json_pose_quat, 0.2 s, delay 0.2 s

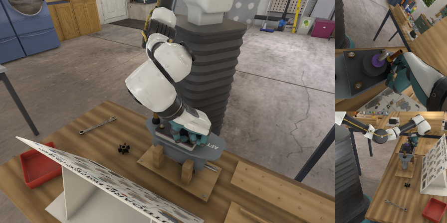R 511 -399 191, 0 -1 -100, 27 96 -1, 5, tips 19 33 105, 18 62 107, 6 43 72, -9 40 64, -21 39 57. Base. Camera 797 -609 562, -71 35 -61, 44 90 1
{"arm": {"position": [0.511, -0.399, 0.191], "rotation": [0.001, 0.134, 0.991, -0.004], "gripper": 0.005, "thumb": [0.019, 0.033, 0.105], "index": [0.018, 0.062, 0.107], "middle": [0.006, 0.043, 0.072], "ring": [-0.009, 0.040, 0.064], "little": [-0.021, 0.039, 0.057]}, "base": [0.000, 0.000, 0.000]}

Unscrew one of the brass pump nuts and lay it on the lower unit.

{"arm": {"position": [0.509, -0.400, 0.192], "rotation": [-0.002, 0.431, 0.902, 0.000], "gripper": 0.000, "thumb": [0.018, 0.035, 0.106], "index": [0.018, 0.058, 0.107], "middle": [0.006, 0.043, 0.075], "ring": [-0.010, 0.040, 0.066], "little": [-0.021, 0.039, 0.059]}}
